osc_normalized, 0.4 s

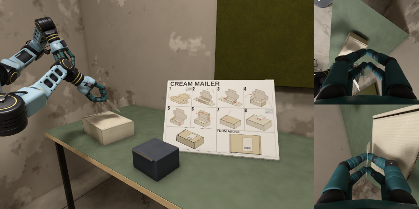R 558 68 190, 63 35 -69, -61 -33 -72, 0, tips 18 -4 131, 19 7 130, -19 6 130, -19 -6 130. L 388 242 342, 37 0 -93, 40 90 16, 0, tips 18 6 130, 19 -7 131, -19 -5 131, -19 8 130. Base. Camera 642 -833 374, 19 95 -26, 98 -21 -4

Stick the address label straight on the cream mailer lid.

[-0.006, 0.000, 0.002, -0.009, 0.004, 0.010, 1.00, 0.000, 0.000, 0.000, 0.000, 0.000, 0.000, 0.000, 0.000, 0.000, 0.000, 0.000, 0.000, 0.000, -0.003, 0.001, 0.000, 0.000, 0.000, 1.00, 0.000, 0.000, 0.000, 0.000, 0.000, 0.000, 0.000, 0.000, 0.000, 0.000, 0.000, 0.000, 0.000, 0.000, 0.000]
